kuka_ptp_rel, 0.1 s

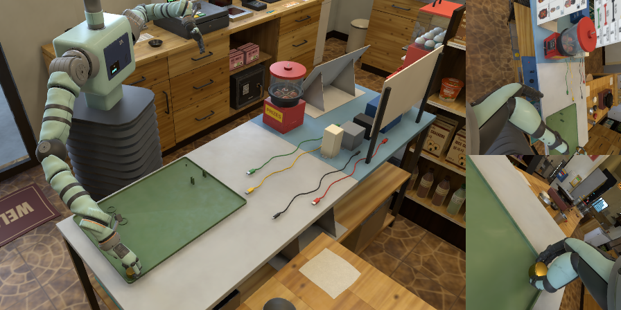R joints 11 59 -8 50 86 -43 -4, 416 -661 21, 0 0 -100, 95 -31 0, 23, tips 13 20 104, 21 53 105, 6 56 104. L joints -38 71 50 137 132 -67 136, 299 299 374, 36 -93 -8, -39 -23 89, 81, tips 13 10 103, 18 -89 104, 3 -90 105. Torso joints 343. Base. Camera 918 -1289 1063, -22 76 -62, 96 28 1

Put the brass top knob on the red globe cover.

R: GRIP(7.6)
